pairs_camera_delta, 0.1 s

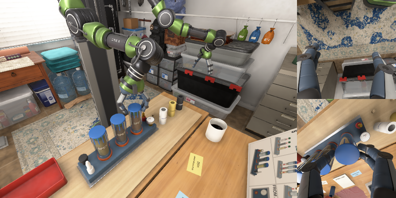R -59 41 563, 1 81 59, 94 -21 28, 55, tips 0 -37 146, 12 35 146, -12 35 146. L 392 -221 1002, 0 81 59, -55 -49 68, 126, tips 0 75 145, 12 -74 147, -12 -74 147. Base. Camera 1383, -1 -81 -59

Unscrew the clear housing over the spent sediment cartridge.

R: position x=+0 y=+0 z=+0 rotation rx=+0.1 ry=+1.7 rz=+1.1 grip=-18 thumb thumb_x=+0 thumb_y=+5 thumb_z=+0 index index_x=+0 index_y=-5 index_z=+0 middle middle_x=+0 middle_y=-5 middle_z=+0 | L: position x=+0 y=+0 z=+0 | base forward=+0 left=+0 turn_left=+0.0
